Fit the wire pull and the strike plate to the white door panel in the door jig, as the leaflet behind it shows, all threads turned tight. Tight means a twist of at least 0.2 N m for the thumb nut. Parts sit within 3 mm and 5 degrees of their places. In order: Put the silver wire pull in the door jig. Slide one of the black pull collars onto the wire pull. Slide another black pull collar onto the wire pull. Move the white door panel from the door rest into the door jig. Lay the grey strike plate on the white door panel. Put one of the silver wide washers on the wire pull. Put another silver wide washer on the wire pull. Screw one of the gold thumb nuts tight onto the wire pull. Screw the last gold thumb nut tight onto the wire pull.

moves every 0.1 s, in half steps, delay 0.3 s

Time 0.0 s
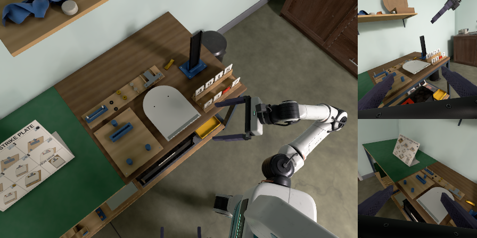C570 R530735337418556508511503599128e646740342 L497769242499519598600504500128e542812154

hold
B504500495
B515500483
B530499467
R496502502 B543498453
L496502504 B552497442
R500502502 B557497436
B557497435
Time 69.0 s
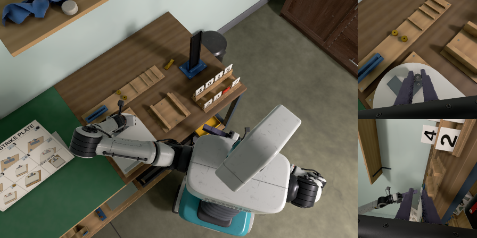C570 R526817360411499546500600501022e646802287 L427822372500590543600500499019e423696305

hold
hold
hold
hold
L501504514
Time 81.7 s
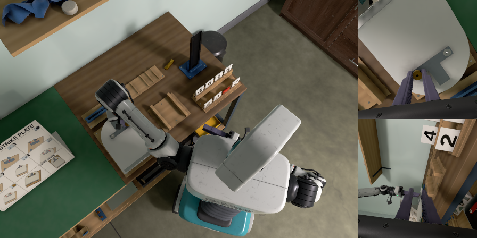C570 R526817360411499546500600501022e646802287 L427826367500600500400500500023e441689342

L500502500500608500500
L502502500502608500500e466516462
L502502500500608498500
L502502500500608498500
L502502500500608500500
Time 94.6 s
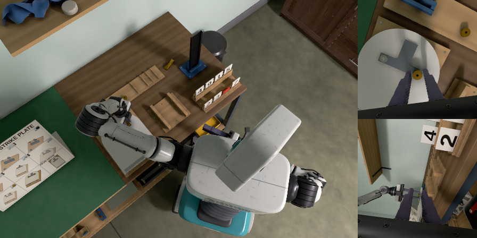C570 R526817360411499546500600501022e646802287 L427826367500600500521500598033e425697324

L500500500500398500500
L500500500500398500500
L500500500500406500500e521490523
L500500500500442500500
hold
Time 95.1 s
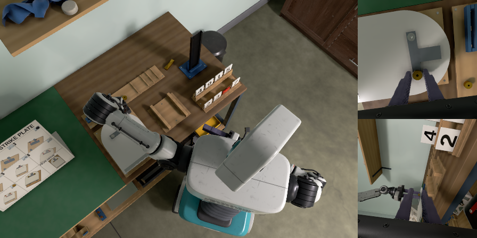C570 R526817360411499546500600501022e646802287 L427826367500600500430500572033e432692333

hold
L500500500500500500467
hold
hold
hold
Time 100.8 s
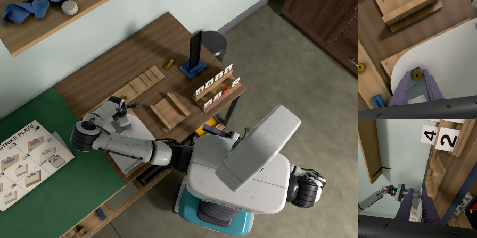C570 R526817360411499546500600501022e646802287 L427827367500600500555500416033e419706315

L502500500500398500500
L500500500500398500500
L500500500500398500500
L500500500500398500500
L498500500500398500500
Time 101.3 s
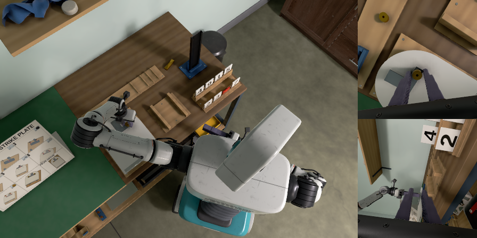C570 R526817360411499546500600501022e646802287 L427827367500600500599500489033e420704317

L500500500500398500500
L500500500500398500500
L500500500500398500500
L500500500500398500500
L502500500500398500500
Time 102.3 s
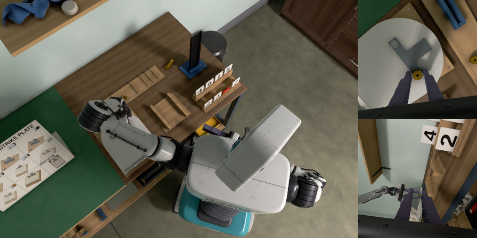C570 R526817360411499546500600501022e646802287 L427827367500600500462500593033e429694330

L500500500500442500500
hold
L500500500500498500500
hold
L500500500500500500467
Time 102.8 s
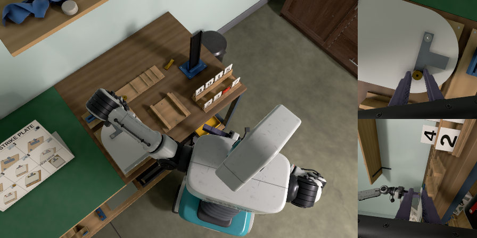C570 R526817360411499546500600501022e646802287 L427827367500600500409500542033e435691336

hold
hold
hold
hold
hold
L500500500500508500500
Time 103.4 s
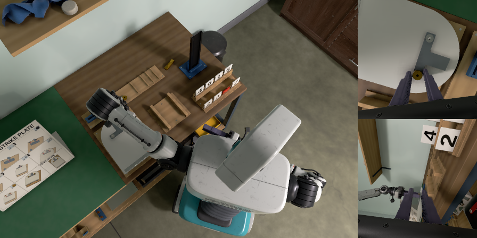C570 R526817360411499546500600501022e646802287 L427827367500600500409500541025e435691336

L500500500500544500500
L500500500500582500500e472514467
L500500500500600500500
L500500500500602498500
L500500500500602498500
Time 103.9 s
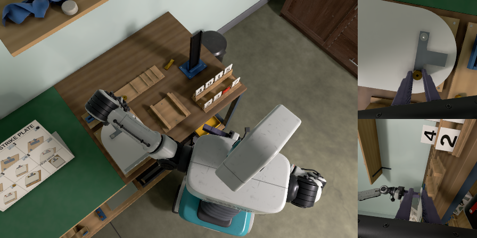C570 R526817360411499546500600501022e646802287 L427827367499600500427500569025e432692333

L500500500500602500500
L500500500502602500500
L502500500500602500500
L502500500500604500500
L502500500500604500500
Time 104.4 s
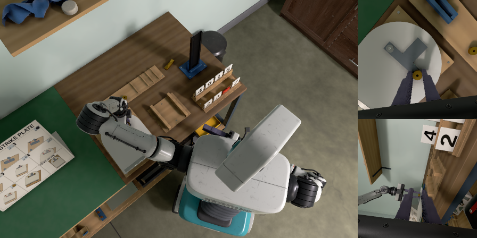C570 R526817360411499546500600501022e646802287 L427827367500600500508500600025e426697326

L500500500500602500500
L500500500500602500500
L500500500500602500500
L500500500500602500500
L500500500500602500500
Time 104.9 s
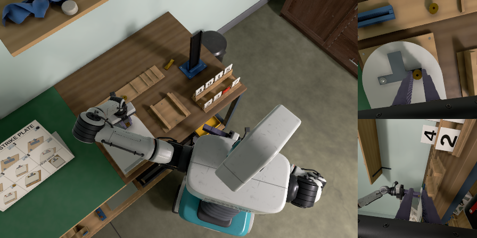C570 R526817360411499546500600501022e646802287 L427827367500600500587500548023e422701320

L500500500500602500500
L500500500500604500500
L500500500500604500500
L500500500500602500500
L500500500498602500500
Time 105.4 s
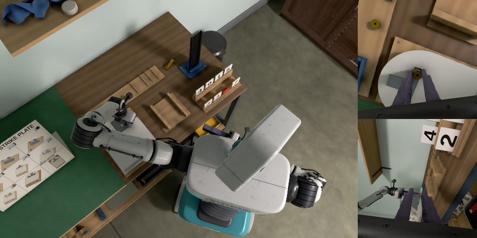C570 R526817360411499546500600501022e646802287 L427827367500600500589500454023e419704316

L502500500498602500500
L502500500500604500500
L502500500500604500500
L502500500500602500500e493516488
L502500500500602500500
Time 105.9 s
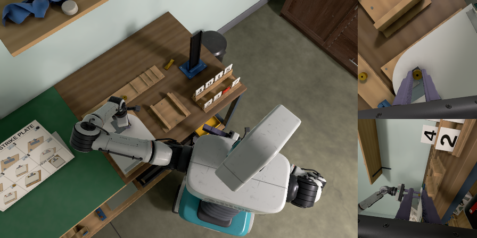C570 R526817360411499546500600501022e646802287 L427827367500600500511500401023e418707314

L500500498498604500500
L500500498498604500500
L500500498500594500500
L500500498500558500500
L500500498498520500500
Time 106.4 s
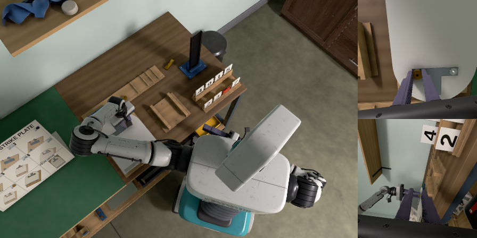C570 R526817360411499546500600501022e646802287 L427827367500600500423500437023e416710312

hold
hold
L500500498500500500510
hold
hold
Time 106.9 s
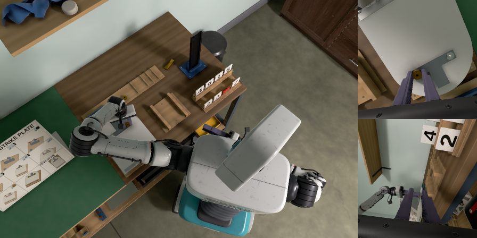C570 R526817360411499546500600501022e646802287 L427827367500600500405500468023e416710311

hold
L500500500500492500500
L500500502500456500500
L500500502500418500500
L500500500500400500500
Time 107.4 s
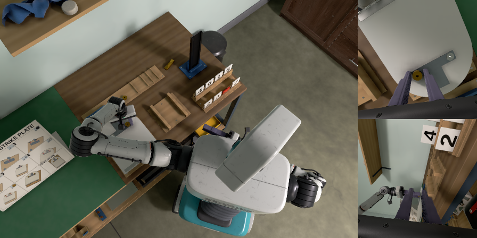C570 R526817360411499546500600501022e646802287 L427827367500600500405500468033e416710311

L500500500500398500500
L500500500500398500500
L498500500500398500500
L500500500500398500500
L500500502502398500500
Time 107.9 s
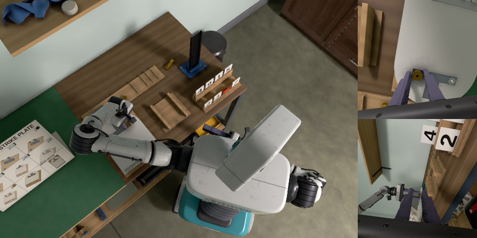C570 R526817360411499546500600501022e646802287 L427827367500600500458500409033e417709313

L500500500502398500500
L500500498500398498500
L502500500500398498500e502496504
L500500502500398500500
L500500500500398500500
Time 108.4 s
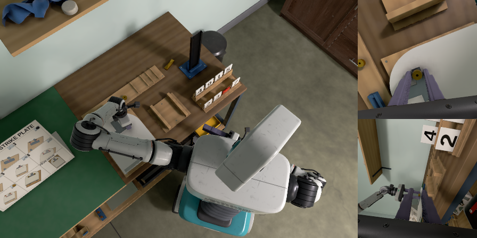C570 R526817360411499546500600501022e646802287 L427827367500600500553500415033e418706315

L500500500500398500500
L500500500500398500500
L500500500500398500500
L500500500500398500500
L500500498500398500500
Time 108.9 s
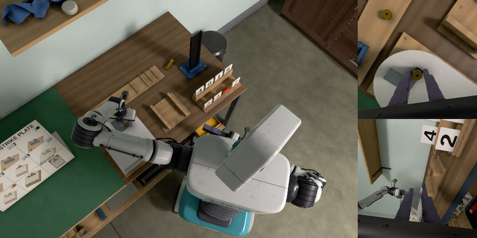C570 R526817360411499546500600501022e646802287 L427827367500600500600500506033e420703318

L500498500500398500500
L500500500500398500500e511488515
L500500500500398500500
L500500500500398500500
L500500500500398500500
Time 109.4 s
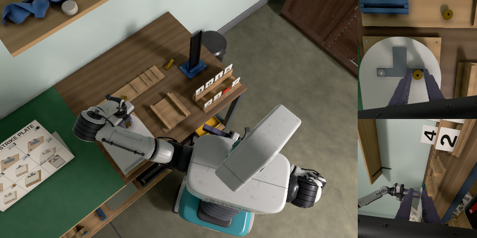C570 R526817360411499546500600501022e646802287 L427827367500600500558500581033e422700321

L500500500500398500500
L500500500500398500500
L502500500500398500500e521486525
L500500500500398500500
L500500500500406500500
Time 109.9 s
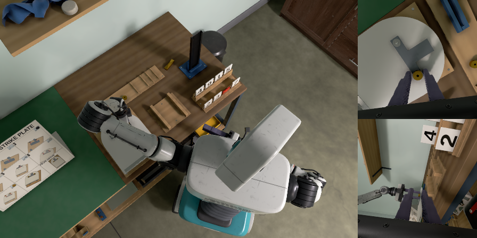C570 R526817360411499546500600501022e646802287 L427827367500600500465500594033e427696327

L500500502500442500500
hold
L500500500500498498500
hold
hold
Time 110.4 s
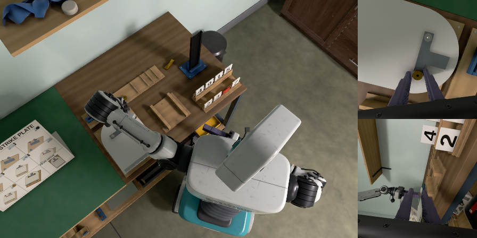C570 R526817360411499546500600501022e646802287 L427827367499600500410499544033e433692335

L500500500500500500467
hold
hold
hold
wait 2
L500500498500508500500
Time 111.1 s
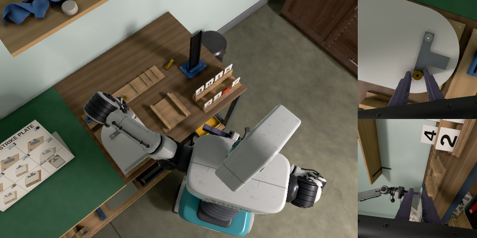C570 R526817360411499546500600501022e646802287 L427827367500600500410500544033e433692334

L500500498500544500500
L500500498500580500500
L500500500500596500500
L500500500500598500500
L500500500500598500500
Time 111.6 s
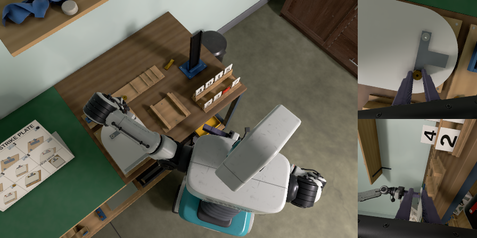C570 R526817360411499546500600501022e646802287 L427827367500600500418500557024e432693333

L500500500500600500500
L500500500500600500500
L500500500500600500500
L500500500500600500500
L500500500502598498500
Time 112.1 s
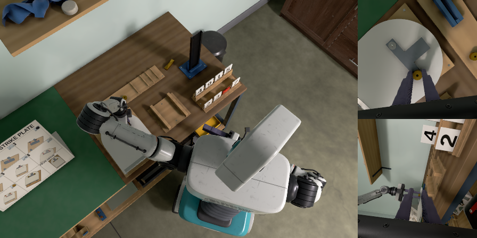C570 R526817360411499546500600501022e646802287 L427827367500600500498500600024e426697325

L500500500500598498500
L500500500500600500500
L500500500502600500500
L500500500500600500500
L500500500500600500500
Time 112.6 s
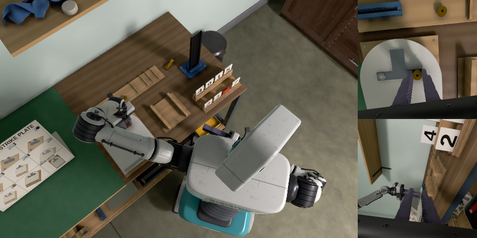C570 R526817360411499546500600501022e646802287 L427827367500600500580500560024e422702320

L500500500500600500500
L500500500500600500500
L502500500500600500500
L502500500500600500500
L502500500500594500500
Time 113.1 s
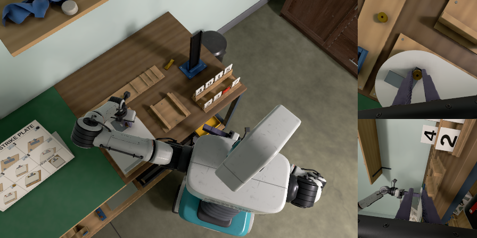C570 R526817360411499546500600501022e646802287 L427827367500600500595500469023e419705316

L500500500500558500500
L500500500500522500500
hold
hold
L500500500500520500500
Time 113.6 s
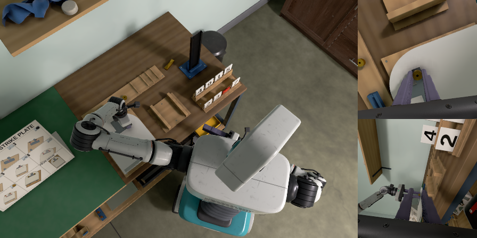C570 R526817360411499546500600501022e646802287 L427827367500600500543500410024e418706314

L500500500500536500500
L500500500500528500500
hold
hold
L502500500500522500500
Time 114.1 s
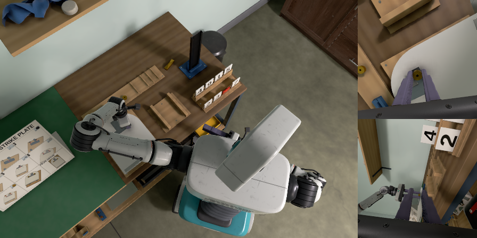C570 R526817360411499546500600501022e646802287 L427827367500600500530500405024e418707314

L502500500500538500500e494510494
L500500500500528500500
hold
hold
L498500500500540500500
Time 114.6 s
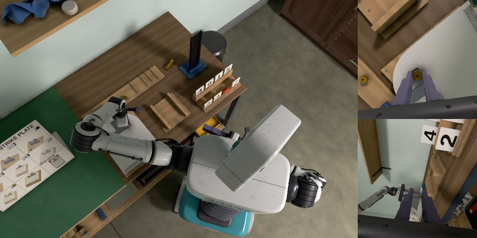C570 R526817360411499546500600501022e646802287 L427827367500600500512500401025e417708313

L498500500500578500500
L500500500500590500500
L502500500500586500500
L502500500500554500500
hold
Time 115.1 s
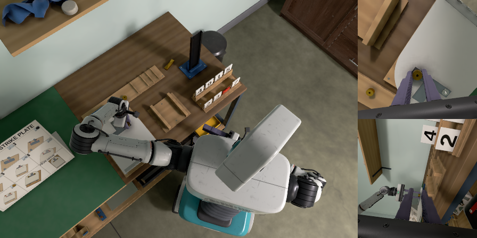C570 R526817360411499546500600501022e646802287 L427827367500600500471500404025e417709312

hold
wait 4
L502502502
hold
hold
L502502502500540500500
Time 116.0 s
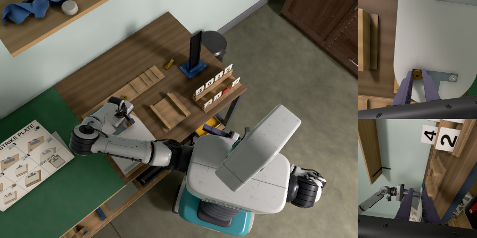C570 R526817360411499546500600501022e646802287 L427827367500600500442500418024e416709312

L502502502500580500500
L500500502500592500500
L502500502500586500500
L502500502500554500500
hold
hold
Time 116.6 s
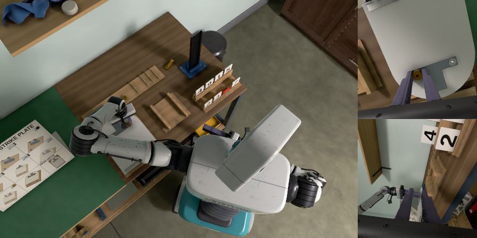C570 R526817360411499546500600501022e646802287 L427827367500600500408500460025e416710312

hold
L502500500500502500510
hold
hold
hold
L500502500500478500500
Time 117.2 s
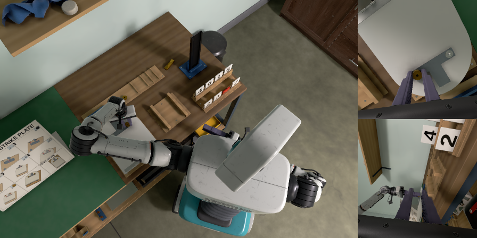C570 R526817360411499546500600501022e646802287 L427827367500600500403500475024e416710312

L500500500500436500500
L500500500500406500500
L500500500500398500500
L498500500502398500500e502496500
L498500500502398500500
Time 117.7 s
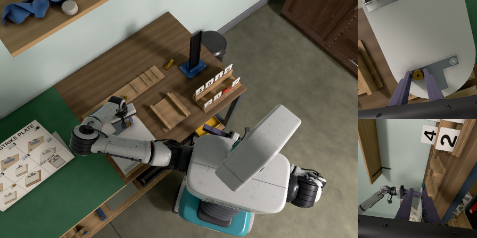C570 R526817360411499546500600501022e646802287 L427827367500600500416500446034e416710312

L500498500500398500500
L500498500500398500500
L500500500500398500500
L500500500500398500500
L500500500500398500500
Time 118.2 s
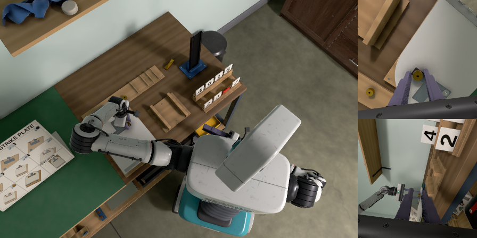C570 R526817360411499546500600501022e646802287 L427827367500600500498500400034e417709313

L500500500500398500500
L500500500502398500500
L500500500502398500500
L500500500500398500500
L500500500500398500500
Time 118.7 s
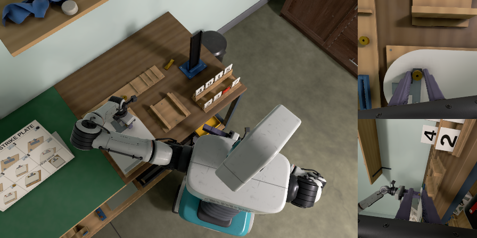C570 R526817360411499546500600501022e646802287 L427827367500600500582500443034e418706316

L500500500500398500500e506492506
L500500500500398500500
L500500500500398500500
L500498500500398500500
L500498500500398500500
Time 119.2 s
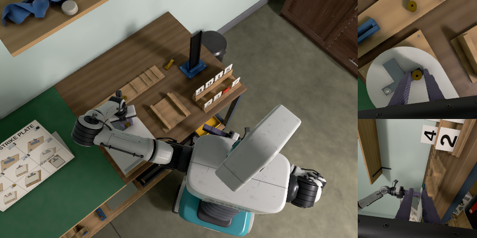C570 R526817360411499546500600501022e646802287 L427827367500600500589500546034e420703319

L500500500500398500500
L500500500500398500500
L500500500500398500500
L500500500500398500500
L500500500500398500500e517484523
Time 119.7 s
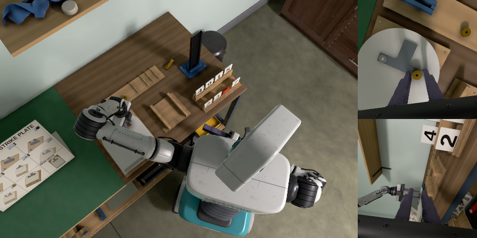C570 R526817360411499546500600501022e646802287 L427827367500600500521500598034e423700322

L500500500500398500500
L502500500500398500500
L500500500500422500500
L500500500500464500500
L500500500500490500500
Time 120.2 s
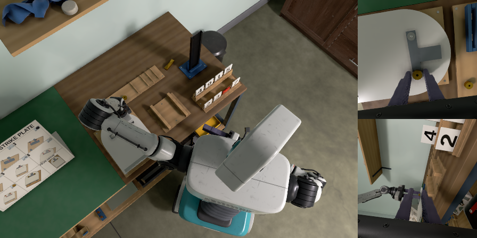C570 R526817360411499546500600501022e646802287 L427827367500600500430500572034e428695329

hold
hold
L500500500500502500467
hold
hold
hold
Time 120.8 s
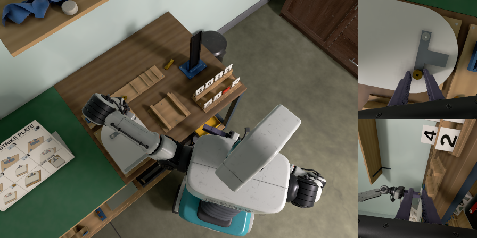C570 R526817360411499546500600501022e646802287 L427827367500600500414500551034e431693333

hold
hold
L500500498500522500500
L500500498500558500500e481512475
L500500500500584500500
L502500500500592500500
